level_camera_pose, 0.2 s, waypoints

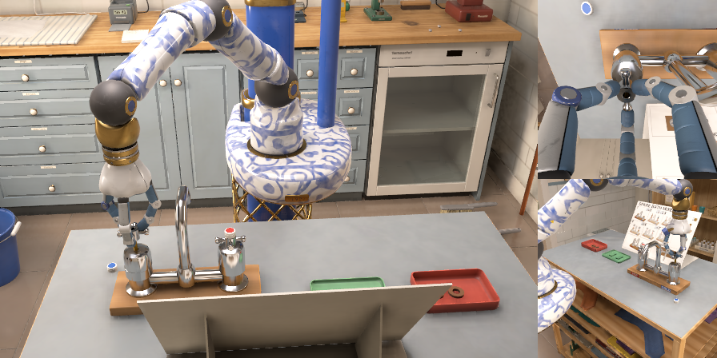R -257 610 854, 0 100 -1, 90 0 -45, 28, tips 0 -18 145, 15 5 144, -28 16 146. Base. Camera 1616, 0 51 86, 100 1 0
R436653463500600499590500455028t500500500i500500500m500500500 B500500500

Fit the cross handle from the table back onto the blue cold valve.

R436656463500600499590500455014t500511495i486496493m521487491
